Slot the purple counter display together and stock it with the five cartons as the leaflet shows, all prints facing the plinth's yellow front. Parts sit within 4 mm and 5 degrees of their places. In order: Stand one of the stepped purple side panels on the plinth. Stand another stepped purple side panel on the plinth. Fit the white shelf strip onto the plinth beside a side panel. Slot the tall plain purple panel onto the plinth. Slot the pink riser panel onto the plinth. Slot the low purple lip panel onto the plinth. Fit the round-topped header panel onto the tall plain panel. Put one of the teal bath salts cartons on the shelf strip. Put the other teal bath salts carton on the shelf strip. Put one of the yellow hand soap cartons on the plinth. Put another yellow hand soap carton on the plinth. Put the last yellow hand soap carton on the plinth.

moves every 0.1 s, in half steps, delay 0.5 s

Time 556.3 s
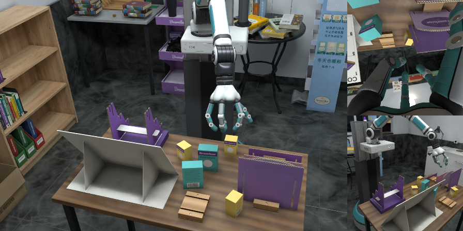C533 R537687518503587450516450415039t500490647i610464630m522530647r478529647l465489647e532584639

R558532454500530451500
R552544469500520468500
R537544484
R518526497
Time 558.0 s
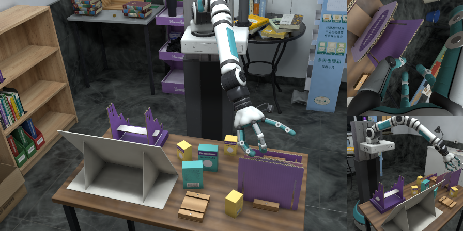C533 R562698497531574440448460424039t500490647i610464630m522530647r478529647l465489647e535605625

R518528497
R510518498
hold
hold
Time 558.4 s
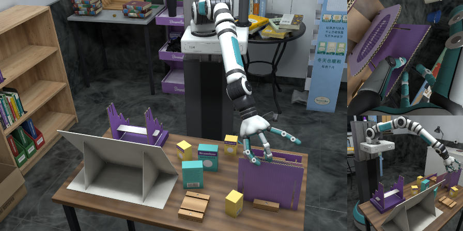C533 R567707495530574440448460424039t500490647i610464630m522530647r478529647l465489647e538613623

R498496504
hold
Rt500510494m494492500r506492500
Rt500526480m496494502r505494502
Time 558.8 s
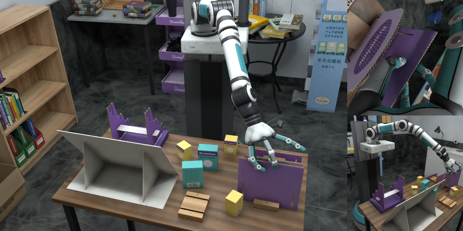C533 R570712494530574440448461424039t500490647i610464630m522530647r478529647l465489647e540618621

Rm496494501r505494501
Rm495492500r506492499
Rt500508492m494492498r507490497
Rt500507493m494491498r506489497
Rt500509492m493490497r505488497
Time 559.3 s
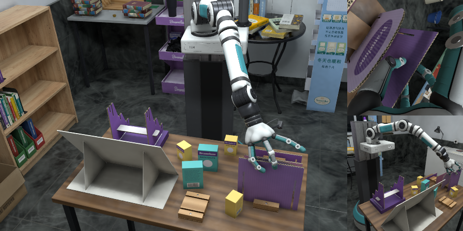C533 R570712494530574440448460425036t500492646i610464630m521529647r479528647l465489647e540617621

Rt500511488
Rt500513484
R498498501t500515482
hold
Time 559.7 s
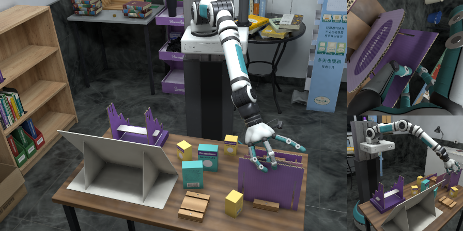C533 R571712494531574440448461424029t500512631i610464630m516523649r485523649l465489647e540617621

hold
R500478503
R498456504
R495436503499504498500
R489426508500506497500
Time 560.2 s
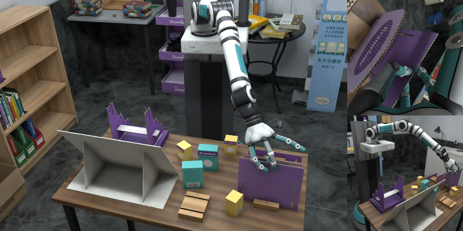C533 R571712494531574441448461424028t500513631i610464630m514522649r485523649l465489647e540618621

R470414521504510492500t500500498
R448406534506514488500t500499500
R424406545506510491500t500499500
R413414551503504498500t500503495
